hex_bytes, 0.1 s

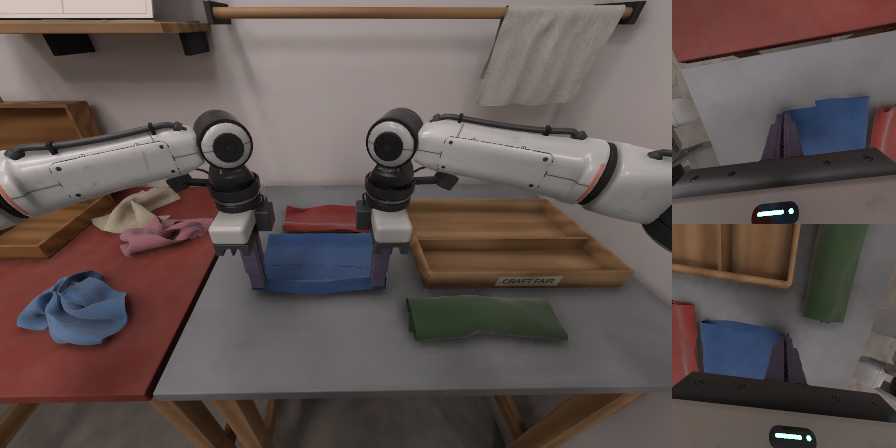R 76 373 333, 0 100 0, 0 0 -100, 3. L -142 375 331, 0 100 0, 0 0 100, 3. Base. Camera 413, 0 60 80, 100 0 0

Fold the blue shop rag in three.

8017DF7BE7E37FD801F988018307C5800800800F98800800800
